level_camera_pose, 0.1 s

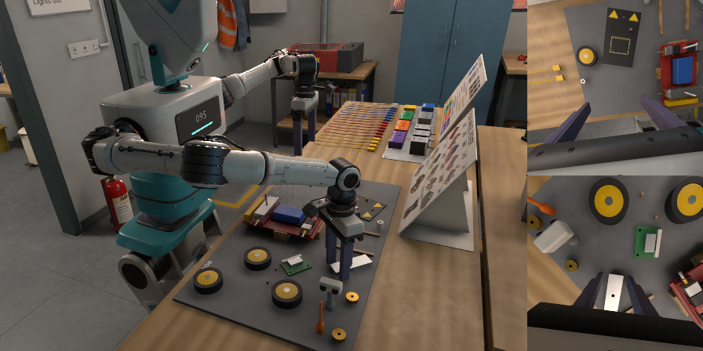R 150 634 718, 0 100 0, -33 0 94, 55. L 113 482 1147, 0 100 0, -44 0 -90, 116. Base. Camera 658, -2 46 89, 100 5 0
R538659429500600500467500594055 L528621537500600500456500410116 B500500500

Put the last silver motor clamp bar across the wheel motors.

R538659429500600500467500594015
